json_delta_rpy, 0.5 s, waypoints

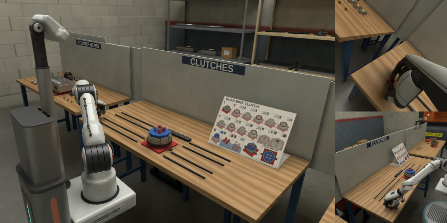R 417 723 7, -1 -1 -100, 95 32 -1, 3, tips 25 49 154, 26 84 156, 9 62 98, -14 57 88, -30 57 79. Base. Camera -380 -932 755, 62 69 -36, 75 -66 2

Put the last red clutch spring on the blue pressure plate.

{"arm": {"position": {"x": -0.4, "y": 0.1, "z": 11.0}, "grip": 0.00, "thumb": {"thumb_x": 0.7, "thumb_y": 8.6, "thumb_z": -2.9}, "index": {"index_x": 1.0, "index_y": -10.0, "index_z": -4.0}, "middle": {"middle_x": 0.0, "middle_y": 1.0, "middle_z": -7.7}, "ring": {"ring_x": -0.9, "ring_y": 1.5, "ring_z": -7.6}, "little": {"little_x": -0.4, "little_y": 2.0, "little_z": -5.9}}, "base": {"forward": 0.0, "left": 0.2, "turn_left": 0.0}}
